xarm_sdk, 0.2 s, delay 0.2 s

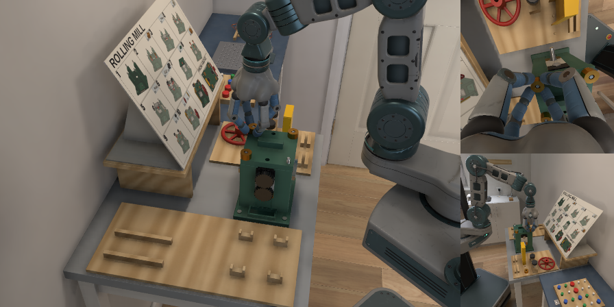R 496 198 172, 0 0 -100, -95 31 0, 21, tips 0 -19 158, 20 0 157, 0 21 157, -20 0 158. Base. Camera -187 835 849, 60 -49 -63, -63 -77 0
arm.set_servo_cartesian([496.1, 198.0, 171.7, -180.0, -0.1, -108.0])
arm.set_gripper_position(112)
arm.move_thumb(0.0, -19.2, 157.6)
arm.move_index(20.2, 0.0, 157.3)
arm.move_middle(0.0, 20.9, 157.4)
arm.move_ring(-19.9, 0.0, 157.7)
base.move(0.0, 0.0, 0.0)

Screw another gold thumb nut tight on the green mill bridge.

arm.set_servo_cartesian([496.1, 197.9, 171.5, -180.1, -0.1, -151.4])
arm.set_gripper_position(21)
arm.move_thumb(0.0, 0.1, 146.4)
arm.move_index(-8.2, 0.0, 140.2)
arm.move_middle(0.0, -8.4, 139.4)
arm.move_ring(10.3, 0.0, 139.6)
